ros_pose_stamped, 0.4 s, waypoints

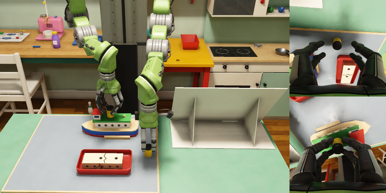R 449 -25 906, 0 -1 -100, -29 -96 0, 18, tips 19 -17 146, 18 17 147, -18 17 146, -18 -17 146. L 598 137 861, 0 0 -100, 100 3 0, 68, tips 19 42 146, 18 -42 146, -18 -42 146, -18 42 146. Base. Camera 1451 144 1585, -85 -2 -52, -2 100 0
right_pose: {position: {x: 0.4487, y: -0.0251, z: 0.9056}, orientation: {x: 0.989, y: -0.147, z: 0.001, w: 0.003}}
right_gripper: {position: 0.0184}
right_thumb: {thumb_x: 0.0186, thumb_y: -0.0171, thumb_z: 0.1464}
right_index: {index_x: 0.0184, index_y: 0.0173, index_z: 0.1466}
right_middle: {middle_x: -0.0184, middle_y: 0.0173, middle_z: 0.1465}
right_ring: {ring_x: -0.0184, ring_y: -0.0173, ring_z: 0.1465}
left_pose: {position: {x: 0.5979, y: 0.1373, z: 0.8610}, orientation: {x: 0.696, y: 0.718, z: 0.000, w: 0.001}}
left_gripper: {position: 0.0683}
left_thumb: {thumb_x: 0.0189, thumb_y: 0.0421, thumb_z: 0.1464}
left_index: {index_x: 0.0184, index_y: -0.0422, index_z: 0.1463}
left_middle: {middle_x: -0.0184, middle_y: -0.0423, middle_z: 0.1462}
left_ring: {ring_x: -0.0184, ring_y: 0.0422, ring_z: 0.1465}
base: {forward: 0.0000, left: 0.0000, turn_left: 0.000}

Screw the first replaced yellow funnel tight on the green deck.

right_pose: {position: {x: 0.4485, y: -0.0246, z: 0.9061}, orientation: {x: 0.988, y: -0.152, z: 0.001, w: 0.003}}
right_gripper: {position: 0.0055}
right_thumb: {thumb_x: 0.0186, thumb_y: -0.0100, thumb_z: 0.1465}
right_index: {index_x: 0.0184, index_y: 0.0102, index_z: 0.1466}
right_middle: {middle_x: -0.0184, middle_y: 0.0102, middle_z: 0.1466}
right_ring: {ring_x: -0.0184, ring_y: -0.0106, ring_z: 0.1465}
left_pose: {position: {x: 0.5977, y: 0.1372, z: 0.8611}, orientation: {x: 0.696, y: 0.718, z: 0.000, w: 0.001}}
left_thumb: {thumb_x: 0.0189, thumb_y: 0.0416, thumb_z: 0.1465}
left_index: {index_x: 0.0184, index_y: -0.0421, index_z: 0.1464}
left_middle: {middle_x: -0.0184, middle_y: -0.0422, middle_z: 0.1462}
left_ring: {ring_x: -0.0184, ring_y: 0.0425, ring_z: 0.1465}
base: {forward: -0.0001, left: 0.0000, turn_left: 0.000}
